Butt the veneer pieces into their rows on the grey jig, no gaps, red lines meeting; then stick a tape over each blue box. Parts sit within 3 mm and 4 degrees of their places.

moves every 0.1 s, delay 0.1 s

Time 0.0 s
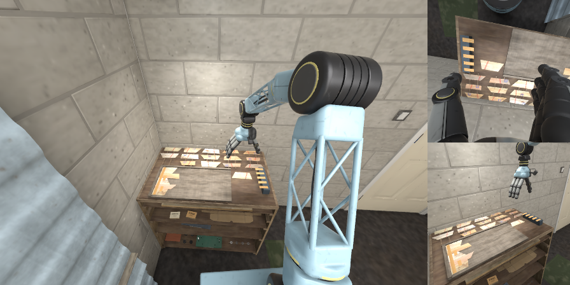C538 R543656428500600500400500494152t500408676i530590678m500590678r470590678e556528329

hold
R504501496500502500500
R510502489500505500500
R520503477500511500500
R531506463500518500500
R539507454500523500500
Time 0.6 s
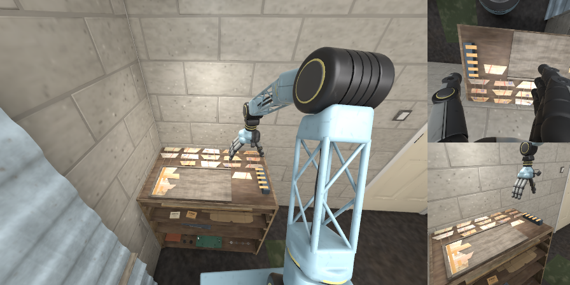C538 R549657421500600500400500506152t500408676i530590678m500590678r470590678e557526326

R543507450500524500500
R544507450499524500500
R543508450499525500500
R543508450499525500500
R543508450499524500500
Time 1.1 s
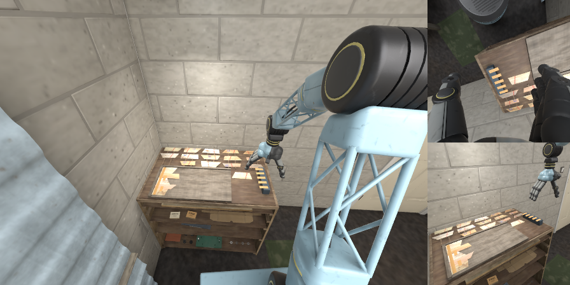C538 R571661395500600501413500549152t500408676i530590678m500590678r470590678e559517309

R543507450499524500500
R543507450499525500500
R543507449499525499500
R543508450499525499500
R543508451499524499500
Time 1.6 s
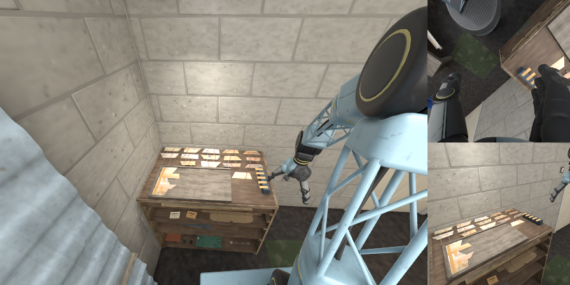C538 R594665369500600500443500582152t500408676i530590678m500590678r470590678e562513296

R541508453500523500500
R533506461500519500500
R523504473499513499500
R512503486499507499500
hold
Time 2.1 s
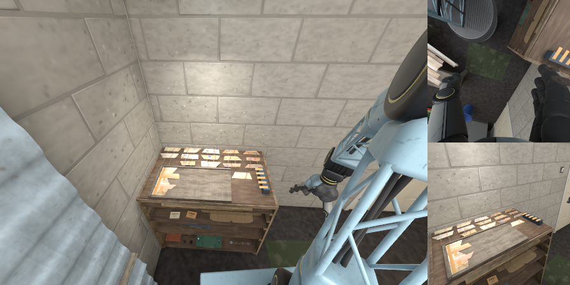C538 R610668349500600501474499597152t500408676i530590678m500590678r470590678e565511289

R501500500
hold
hold
B500500503
B500500510
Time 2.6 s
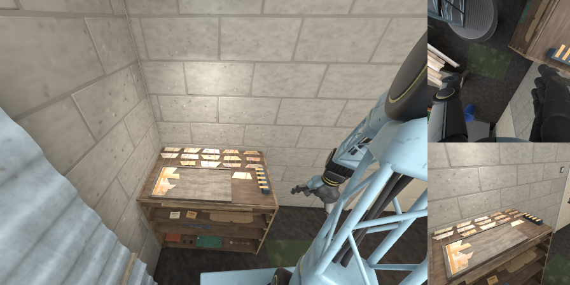C538 R611669348500600500475500597152t500408676i530590678m500590678r470590678e565511289

B500500520
R499500500 B500500530
B500500540
B500500549
B500500557
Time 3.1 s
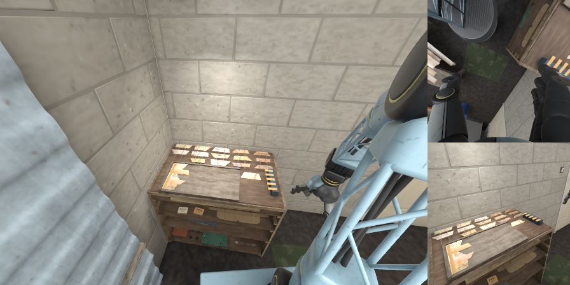C538 R611669348500600500475500597152t500408676i530590678m500590678r470590678e566511289

R499500501 B500500563
B500500568
B500500573
B500500576
B500500578
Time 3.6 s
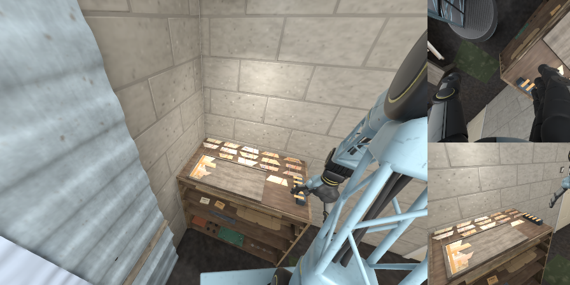C538 R611669349500600500475500597152t500408676i530590678m500590678r470590678e566511289

B500500578
B500500578
B500500575
B500500571
B500500566
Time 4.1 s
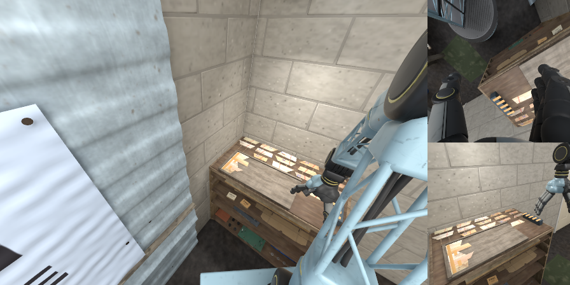C538 R611669349500600500475500597152t500408676i530590678m500590678r470590678e566511289

B500500560
B500500552
B500500544
B500500535
R501500499 B500500525
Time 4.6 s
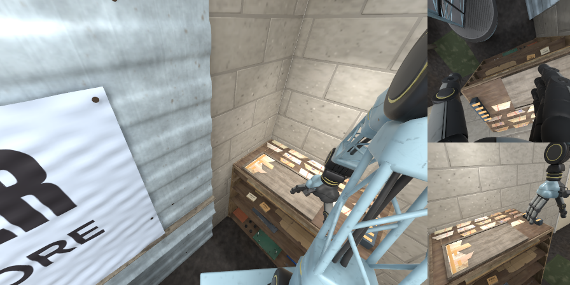C538 R611669349500600500475500597152t500408676i530590678m500590678r470590678e566511289

B500500515
B501500506
B508500501
B519500499
R500500502 B531500499
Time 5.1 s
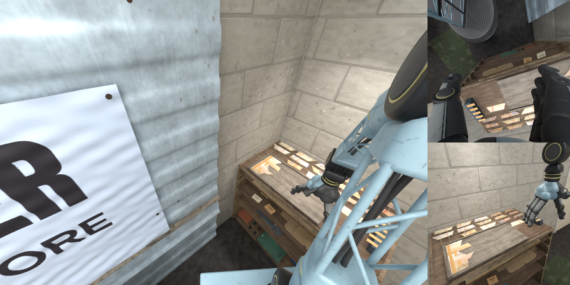C538 R611668349500600501475499597152t500408676i530590678m500590678r470590678e565511289

B542500500
B552500500
B559500500
B564500500
B567500500
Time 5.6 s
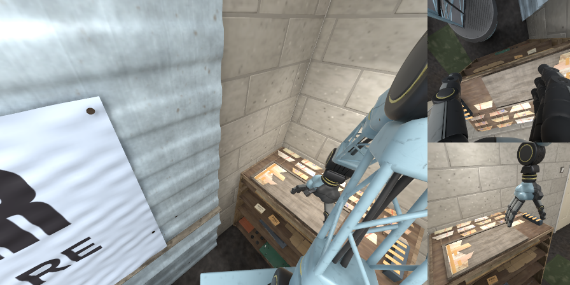C538 R611669348500600500475500597152t500408676i530590678m500590678r470590678e565511286

B567500500
B565500501
B561500501
B554500500
B545500500
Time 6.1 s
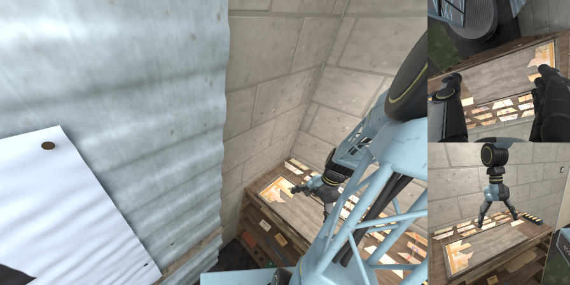C538 R611669348500600500475500597152t500408676i530590678m500590678r470590678e565511286

B535500500
B524500500
B511500500
B502500497
B499500491
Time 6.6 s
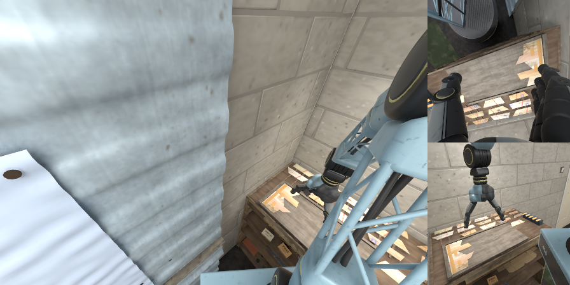C538 R611669348500600500475500597152t500408676i530590678m500590678r470590678e565511289

B500500483
B500500474
R501500500 B500500466
B500500459
R501500499 B500500453
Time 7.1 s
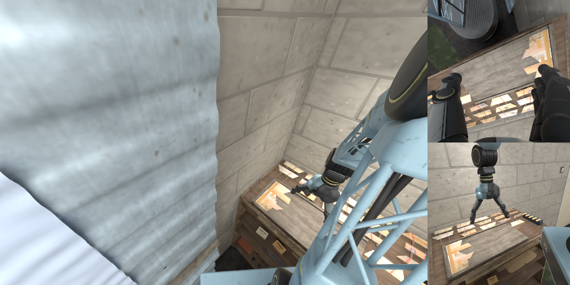C538 R611668349500600500475500597152t500408676i530590678m500590678r470590678e564511290

B500500446
B500500440
B500500435
B500500430
B500500426
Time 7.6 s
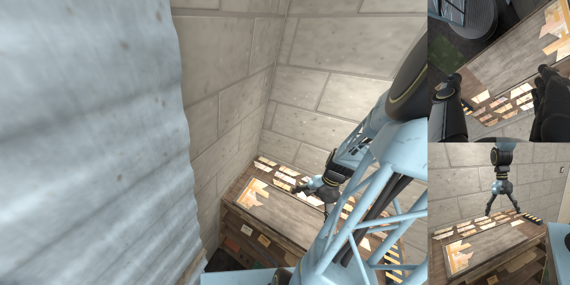C538 R611669348500600500475500597152t500408676i530590678m500590678r470590678e564511289

R501500500 B500500423
B500500421
B500500420
B500500419
B500500419
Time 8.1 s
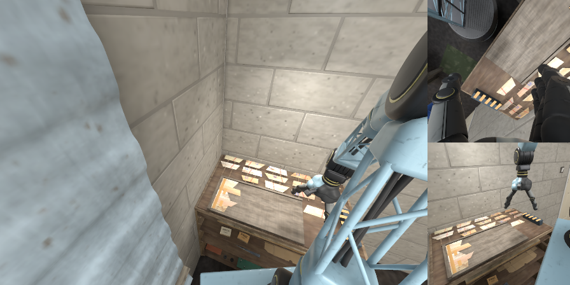C538 R612669348500600500475500597152t500408676i530590678m500590678r470590678e564511290

B500500420
B500500422
B500500424
B500500427
B500500432
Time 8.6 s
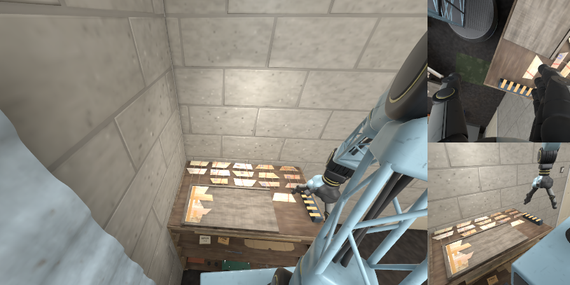C538 R612669348500600500475500597152t500408676i530590678m500590678r470590678e564511290

B500500437
B500500442
R499500500 B500500448
B500500455
B500500462
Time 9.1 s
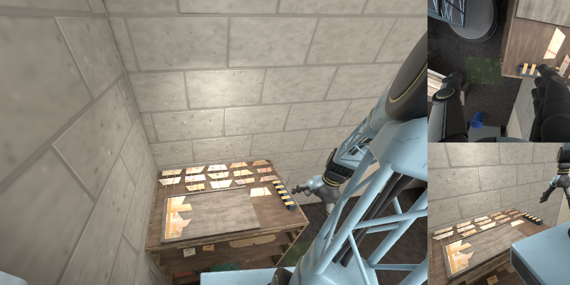C538 R611669348500600500475500597152t500408676i530590678m500590678r470590678e564511289

B500500469
B500500477
B500500485
R499500500 B500500493
hold
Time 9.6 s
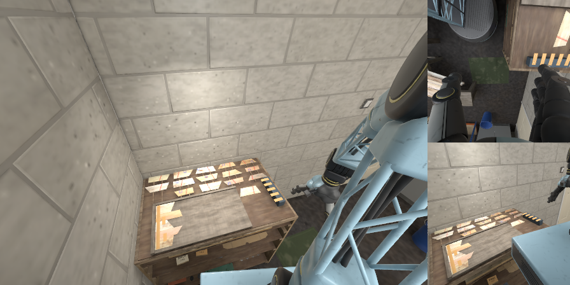C538 R611669348500600500475500597152t500408676i530590678m500590678r470590678e565511289

hold
hold
R500501500
R500507500e500507500
R500516500e500516500
R500523500e500522501
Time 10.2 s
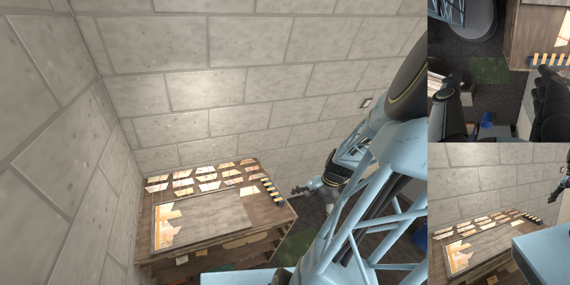C538 R611669348500600500475500597152t500408676i530590678m500590678r470590678e565510290

R500524500e501523502
R500522500e501522501
R500517500e498520496
R500508500e498512496
hold
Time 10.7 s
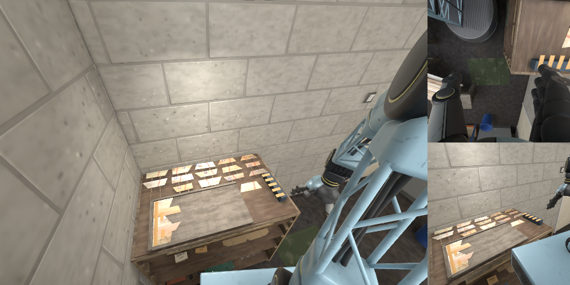C538 R611669348500600500475500597152t500408676i530590678m500590678r470590678e565510290

hold
hold
R500501499
R500500500
R497500508
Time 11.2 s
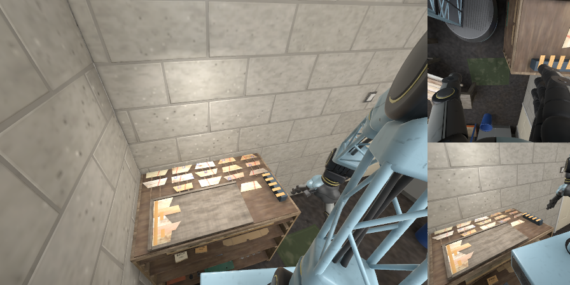C538 R611669348500600500475500597152t500408676i530590678m500590678r470590678e565511289

R493500520
R487500538499500500500
R483500554498500499500
R479502565497500499500
R477505569498499500500
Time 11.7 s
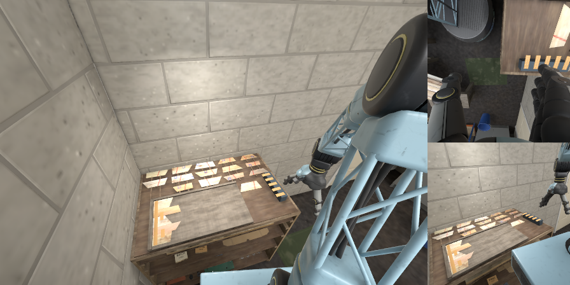C538 R605668366501600498475502597152t500408676i530590678m500590678r470590678e565514298

R476511570498499500500
R477518570
R476524570499500499500
R476527570498499499500
R477527570
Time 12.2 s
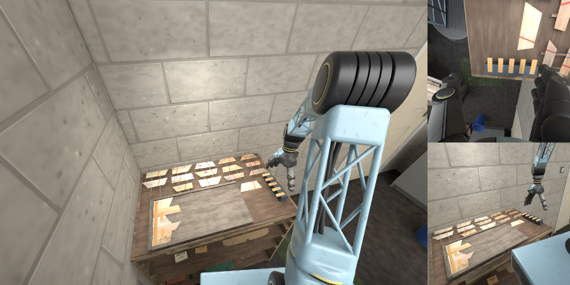C538 R593677403502600493474507596152t500408676i530590678m500590678r470590678e565526325

R477528570499500500500
R478526566499500500500
R479526564499499499500
R480525562
R482525560500500499500
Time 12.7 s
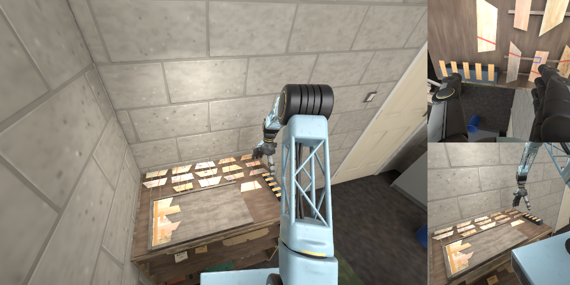C538 R581690438503599489473512596152t500408676i530590678m500590678r470590678e561549354

R485521551500500500500
R489517537500500500500
R495509521
R499503508
hold
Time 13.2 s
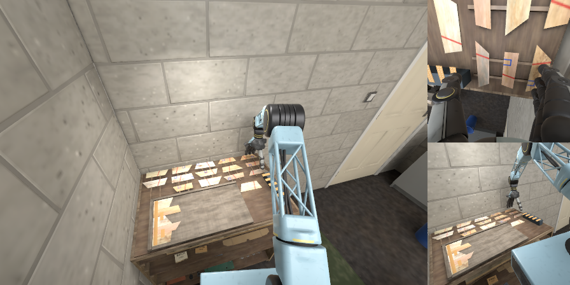C538 R575699458504599487473514595152t500408676i530590678m500590678r470590678e558570369

hold
hold
hold
R502502494498500499500
R505505486495500499500
R508509475492501498500
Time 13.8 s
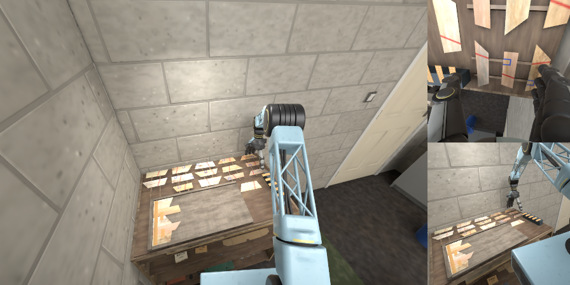C538 R575699457504599487473514595152t500408676i530590678m500590678r470590678e558570369

R511510467490501497500
R509509471491501497500
R506506480493501498500
R503503490
hold
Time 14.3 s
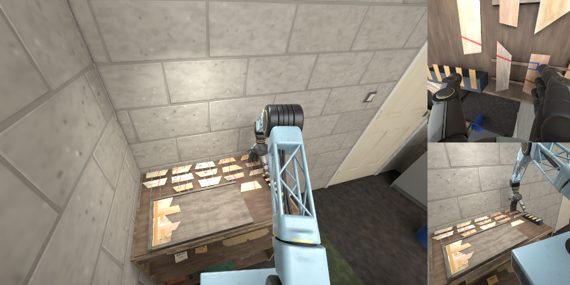C538 R579704444507596473476528593152t500408676i530590678m500590678r470590678e557571370

hold
hold
hold
R500501500
R499503500
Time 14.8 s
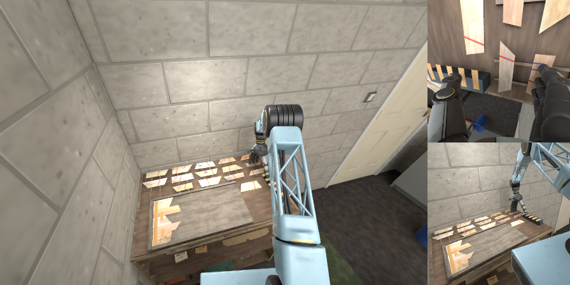C538 R580704443507596472476529593152t500408676i530590678m500590678r470590678e557571370

R499504500
R500503500
R500502500
R500503500
R500503500
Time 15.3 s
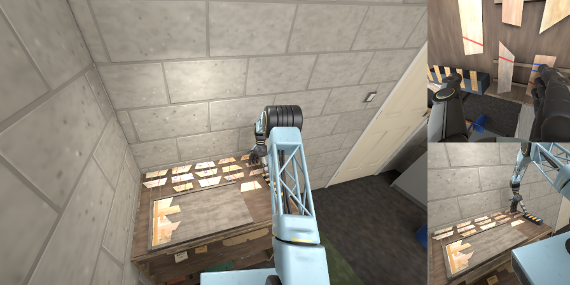C538 R579705443507596472476529593152t500408676i530590678m500590678r470590678e557572370

R500500500
hold
hold
hold
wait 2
R498496507499500500500
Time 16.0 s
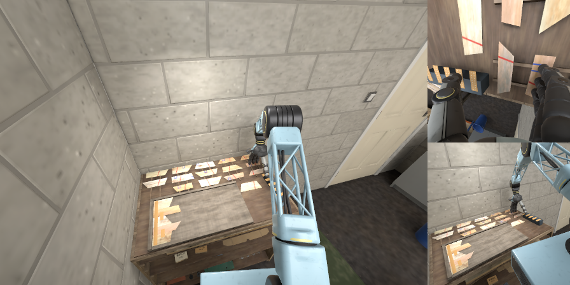C538 R579705443507596472476529593152t500408676i530590678m500590678r470590678e557572370

R496494514
R495497516
R496501512
R498503507
R499504503
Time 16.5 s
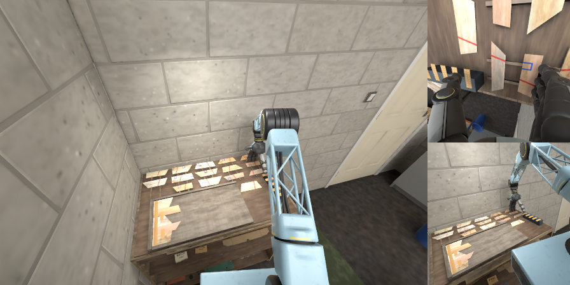C538 R578704449507595471476530592152t500408676i530590678m500590678r470590678e557576372

R500504500
R500503499
R501501496
R502500494
R502499494
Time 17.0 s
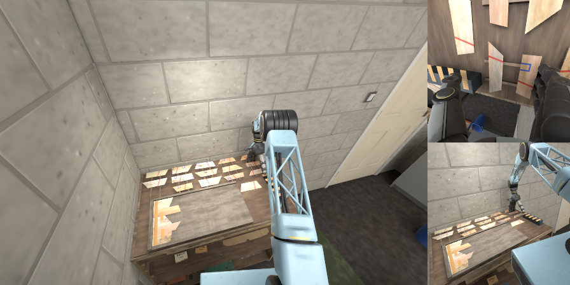C538 R578706449507595471476530592152t500408676i530590678m500590678r470591678e556577373

R501500496
R500498498
R500495501
R497495512502499501500
R493499524505499502500
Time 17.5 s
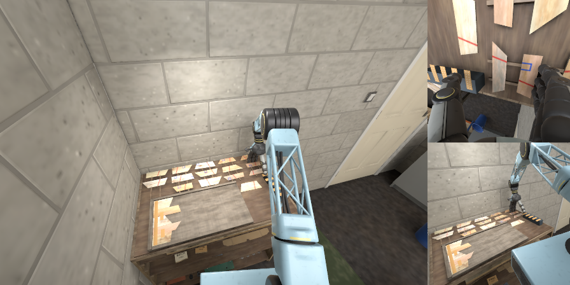C538 R578705448507596471476530592152t500408676i530590678m500590678r470591678e557575372

R489504536508499502500
R487507542510499502500
R489508536509499502500
R493508524507500502500
R497506512
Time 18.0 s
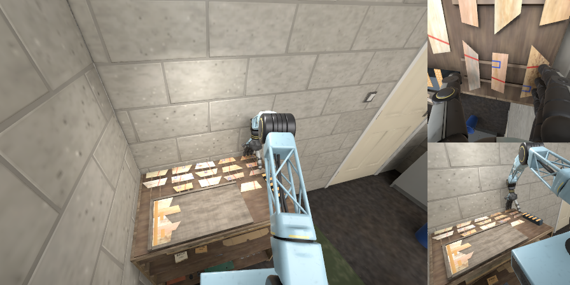C538 R573707465504599484473517595152t500408676i530590678m500590678r470591678e557583375

R498505505
R499504502
R500503499
R502501493
R503500487
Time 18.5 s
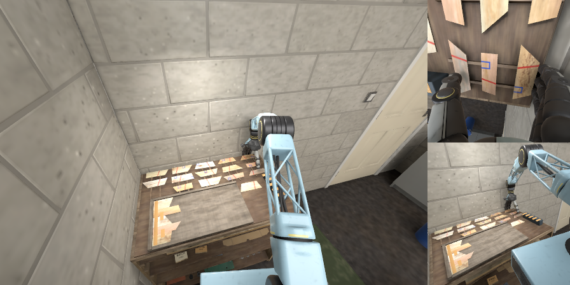C538 R572709468503599487474514595152t500408676i530590678m500590678r470591678e557585377

R504500482500501500500
R505500480
R504499484
R502499491
R500497497
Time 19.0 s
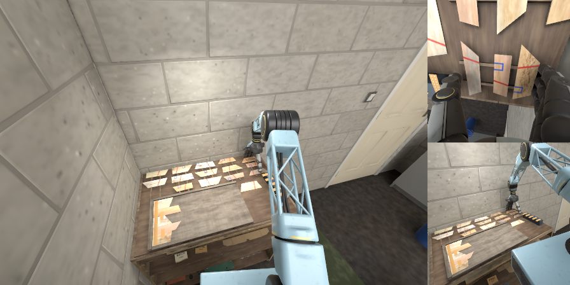C538 R574709460503599487474513596152t500408676i530590678m500590678r470591678e558578373

R500495499
hold
hold
R500500500
hold
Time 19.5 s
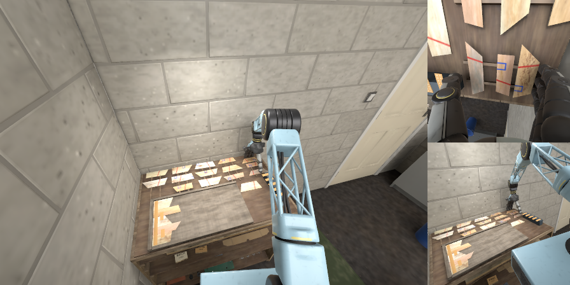C538 R574708459503599487474513596152t500408676i530590678m500590678r470591678e558576372

hold
hold
R492496499
R482491498
R465490495
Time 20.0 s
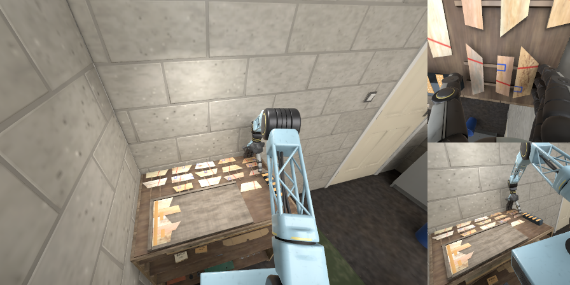C538 R572707459503599487474513596152t500408676i530590678m500590678r470591678e557576372

R452493493
R444497492
R442500492
R444500492500499500500
R448500492
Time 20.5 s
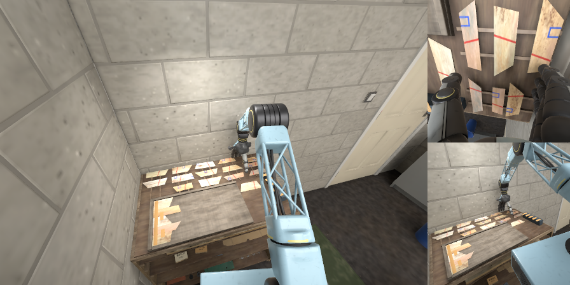C538 R546705455503599487474513596152t500408676i530590678m500590678r470591678e545570370

R460500494
R474500496
R489500499
hold
hold
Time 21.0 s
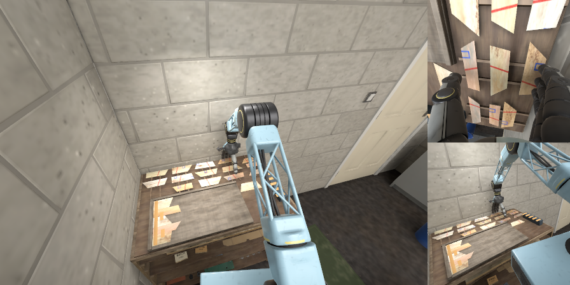C538 R530705453504599487474513596152t500408676i530590678m500590678r470591678e535569368

hold
R503500491
R506500482
R509502473500499500500
R510505470
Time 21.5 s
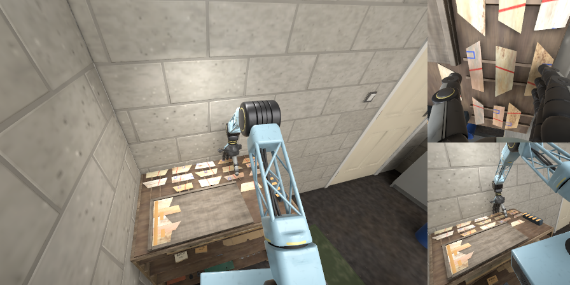C538 R532705449503599488474513596152t500408676i530590678m500591678r470591678e536567367

R508507474
R505507483500499500500
R502506492
R501505498
R500504500
